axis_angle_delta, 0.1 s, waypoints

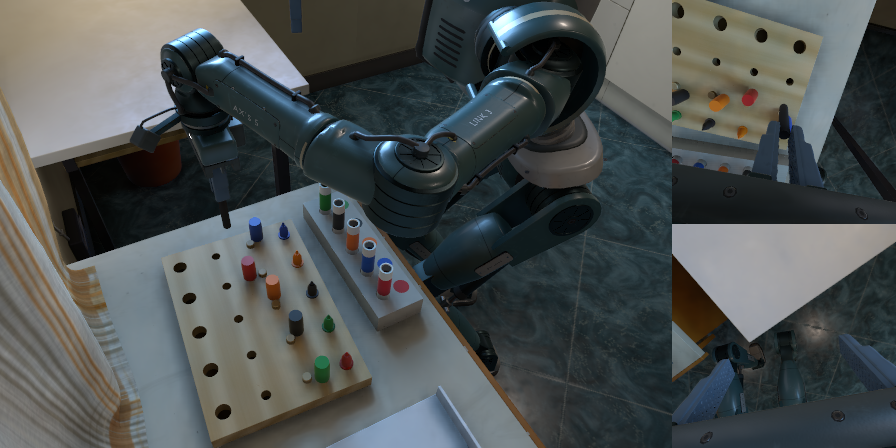R 372 -187 222, 0 0 -100, 0 -100 0, 110. L 497 259 173, 0 0 -100, 36 -93 0, 11. Base. Camera 375 849 727, -6 -67 -74, -100 7 1

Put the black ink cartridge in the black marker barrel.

right position: 0.0 0.0 0.0
left position: -2.6 -0.5 1.4; rotation: 0.15 0.96 0.25 0.5; gripper: 0.9
base: 0.0 -0.1 0.0
